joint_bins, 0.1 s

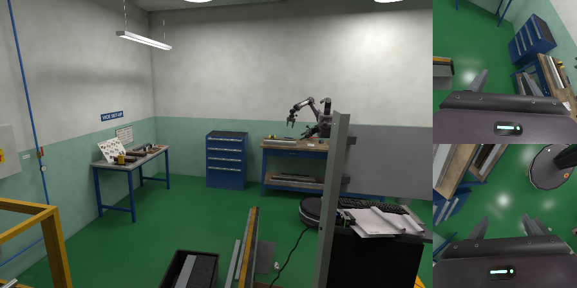R joints 150 30 -133 111 -70 36 109, 462 -190 481, 10 -10 -99, -74 66 -14, 75. L joints 93 137 -81 137 -45 31 -72, 356 376 466, 71 -44 -55, -21 -87 44, 75. Torso joints 886. Base. Camera 622 3125 1052, 24 -94 -25, -97 -25 0

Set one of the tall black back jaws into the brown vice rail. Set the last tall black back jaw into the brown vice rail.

126 129 126 131 131 122 117 174 127 130 119 128 134 122 124 174 128 128 128 128
